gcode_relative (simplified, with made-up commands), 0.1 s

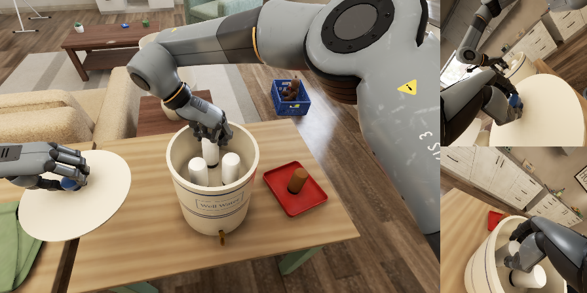R 510 58 272, 0 -1 -100, -9 -100 1, 36, tips 16 22 123, 26 72 124, 6 76 124, -14 43 57. L 345 335 290, 19 -25 -95, -34 89 -30, 25, tips 17 -26 123, 25 -67 125, 6 -67 124, -14 -62 121. Camera 130 6 679, 65 4 -76, 7 -100 0

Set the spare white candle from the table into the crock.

T1 G91 G1 X-0.3 Y-0.9 Z0.0 A0.1 B0.0 C-11.9 S21.4
T2 G91 G1 X0.0 Y0.0 Z0.0 A0.0 B0.0 C0.0 S10.0
